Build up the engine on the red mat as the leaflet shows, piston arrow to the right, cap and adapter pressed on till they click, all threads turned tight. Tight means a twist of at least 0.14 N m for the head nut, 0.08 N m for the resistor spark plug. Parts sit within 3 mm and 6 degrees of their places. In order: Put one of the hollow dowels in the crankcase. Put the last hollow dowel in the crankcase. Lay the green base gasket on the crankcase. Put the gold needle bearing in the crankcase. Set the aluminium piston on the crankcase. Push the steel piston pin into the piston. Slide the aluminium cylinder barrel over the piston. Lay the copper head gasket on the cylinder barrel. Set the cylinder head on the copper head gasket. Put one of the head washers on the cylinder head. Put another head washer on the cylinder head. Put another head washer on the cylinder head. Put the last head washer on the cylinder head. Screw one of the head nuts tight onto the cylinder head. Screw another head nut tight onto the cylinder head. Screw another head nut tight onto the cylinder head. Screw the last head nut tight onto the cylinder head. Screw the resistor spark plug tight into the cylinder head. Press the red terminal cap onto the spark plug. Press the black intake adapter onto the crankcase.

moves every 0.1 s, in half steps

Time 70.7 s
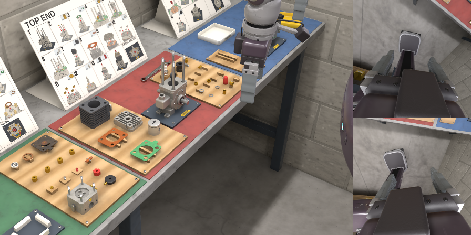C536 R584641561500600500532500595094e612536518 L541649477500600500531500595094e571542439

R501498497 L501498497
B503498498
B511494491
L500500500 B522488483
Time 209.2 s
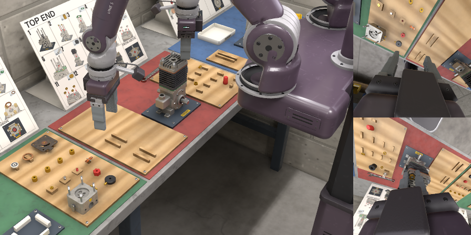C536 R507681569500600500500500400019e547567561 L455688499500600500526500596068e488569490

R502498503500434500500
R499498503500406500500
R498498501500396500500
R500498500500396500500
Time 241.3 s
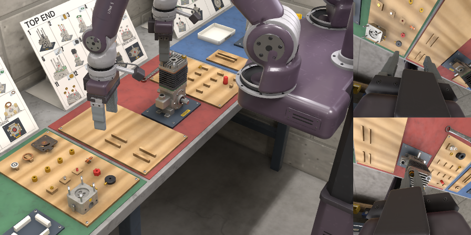C536 R491681565500600500517500599012e539573558 L455688499499600500526500596068e488569490

R501500497498612501500
R501500497498612501500
R499500498498612501500
R499500498498610501500
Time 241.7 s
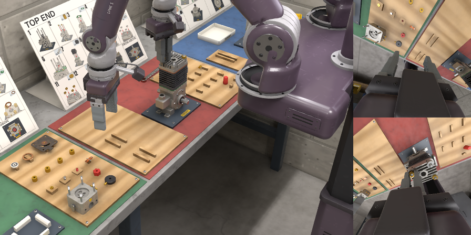C536 R491681564500600500585500553012e539573558 L455688499499600500526500596068e488569490

R499500498498610501500
R498500501498612501500
R498500501500612500500
R498498501500612500500
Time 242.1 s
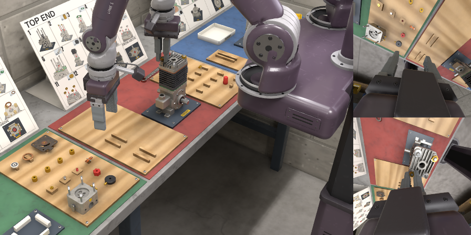C536 R490681564501600500596499473012e539574558 L455688499499600500526500596068e488569490

R499498503501612502500
R499498503501612502500
R500498504501612502500
R500498504501610502500
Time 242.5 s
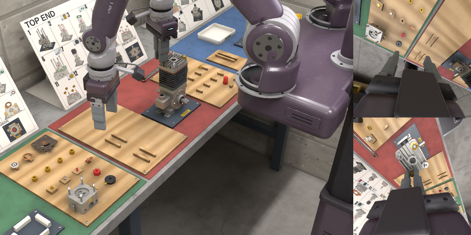C536 R489681564500600500543500410012e538574558 L455688499500600500526500596068e488569490

R502498503501602502500
R502498503501564502500
R503498501500524500500
R503498501
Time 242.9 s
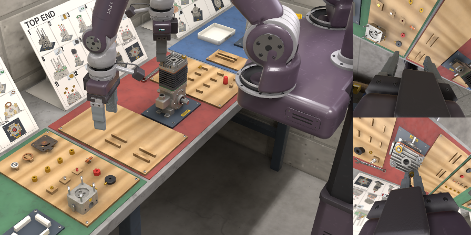C536 R489681565500600500505500400012e538574558 L455688499499600500526500596068e488569490

hold
R503498501500500500510
R503498501500500500507
hold
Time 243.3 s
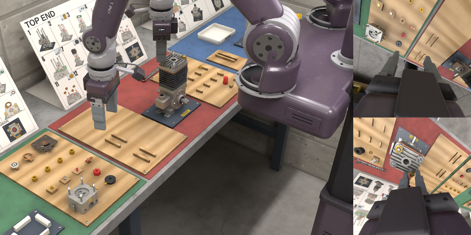C536 R489681565500600500505500400019e538574558 L455688499500600500526500596068e488569490

hold
R504498500500492500500
R504498500500452500500
R506498499500408500500
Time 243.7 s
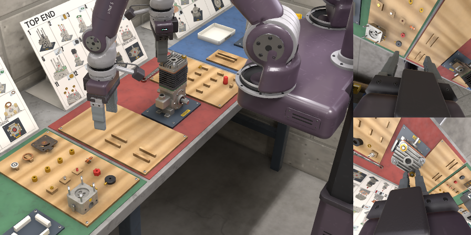C536 R489681565500600500530500404019e538574558 L455688499500600500526500596068e488569490

R506498499500388500500
R506498499500384500500
R507500500500384500500
R507500503498384501500
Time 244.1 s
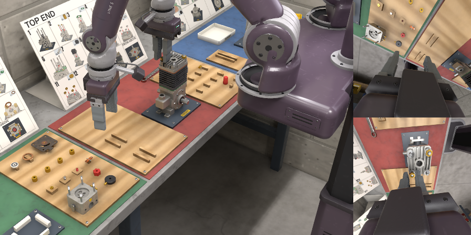C536 R490681565500600500592500461019e539574558 L455688499500600500526500596068e488569490

R505498504498384501500
R504496502500384500500
R504498502500386500500
R503498501500386500500
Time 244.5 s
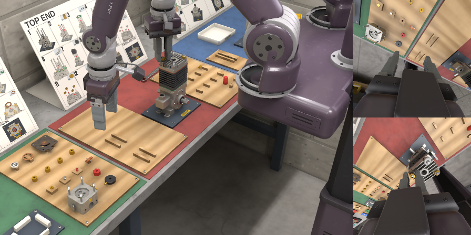C536 R490681565500600499589500545019e539574558 L455688499500600500526500596068e488569490

R503498501500384500500
R503498501501384502500
R503498501501384502500
R504498500500384500500
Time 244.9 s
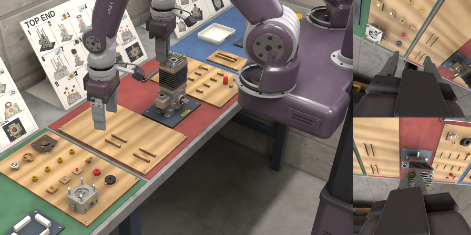C536 R490681565500600500522500597019e539574558 L455688499500600500526500596068e488569490

R504498500500384500500
R503498501500384500500
R503498501500384500500
R503498501501386502500
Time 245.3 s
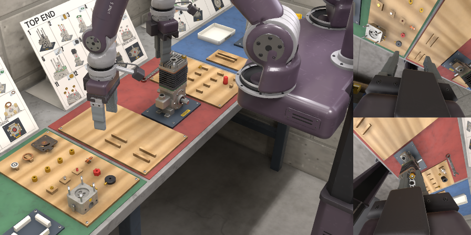C536 R490681565500600499440501580019e539574558 L455688499500600500526500596068e488569490

R503498501501386502500
R503498501501384502500
R503498501500384500500
R503498501500384500500
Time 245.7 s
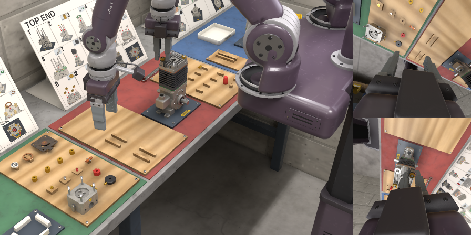C536 R490681565501600499400501505019e539574558 L455688499499600500526500596068e488569490

R503500501501384502500
R503500501501392502481
R504498500500432500500
R504496500500476500500
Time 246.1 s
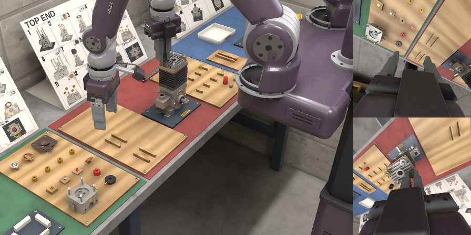C536 R490681565501600499416500445012e539574558 L455688499500600500526500596068e488569490

hold
R503496501500510500500
R503496501500550500500
R503498501501592502500
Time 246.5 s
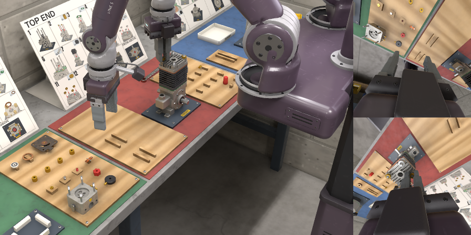C536 R490681565500600500405500468012e539574558 L455688499500600500526500596068e488569490

R503498501500612500500
R503498501500616500500
R503498501500616500500
R503498501500616500500
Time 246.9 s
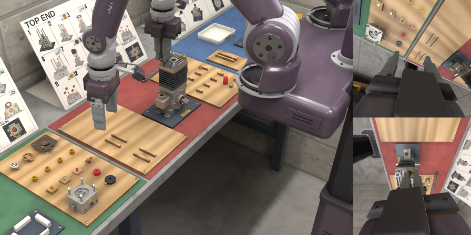C536 R490681565500600500415500552012e539574558 L455688499500600500526500596068e488569490

R503498501498616501500
R503498501498616501500
R503498501500616500500
R503498501500616500500
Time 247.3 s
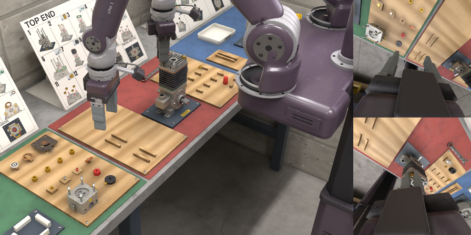C536 R490681565500600500485500599012e539574558 L455688499500600500526500596068e488569490

R503498501500616500500
R503498501500616500500
R503498501498616501500
R503498501498616501500
